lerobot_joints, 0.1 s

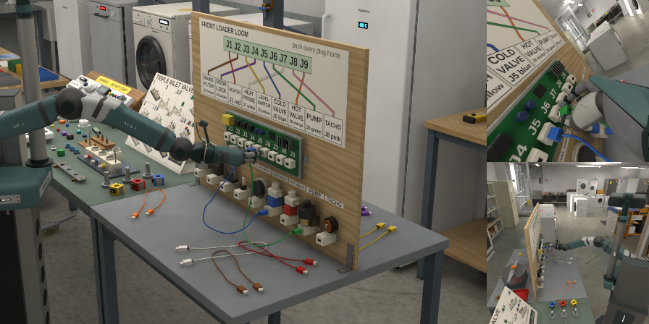R joints -87 61 59 -20 90, 78 873 258, -56 82 -14, 83 55 -10, 2, tips 11 34 123, 23 57 125, 7 45 63. Torso joints 668. Base. Camera 2258 707 995, -94 5 -33, 6 100 -1
{"j1.pos": -86.7, "j2.pos": 61.3, "j3.pos": 58.9, "j4.pos": -20.0, "j5.pos": 89.7, "grip.pos": 3, "thumb_x.pos": 10.5, "thumb_y.pos": 33.6, "thumb_z.pos": 122.8, "index_x.pos": 22.6, "index_y.pos": 57.5, "index_z.pos": 125.0, "middle_x.pos": 6.9, "middle_y.pos": 44.6, "middle_z.pos": 62.5, "t1.pos": 668.4, "forward.pos": 0.0, "left.pos": 0.0, "turn_left.pos": 0.0}

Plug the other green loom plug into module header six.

{"j1.pos": -86.9, "j2.pos": 62.0, "j3.pos": 57.7, "j4.pos": -19.4, "j5.pos": 89.7, "grip.pos": 0, "thumb_x.pos": 17.6, "thumb_y.pos": 52.2, "thumb_z.pos": 116.3, "index_x.pos": 20.0, "index_y.pos": 38.3, "index_z.pos": 116.2, "middle_x.pos": 6.8, "middle_y.pos": 44.6, "middle_z.pos": 63.1, "t1.pos": 668.4, "forward.pos": 0.0, "left.pos": 0.0, "turn_left.pos": 0.0}
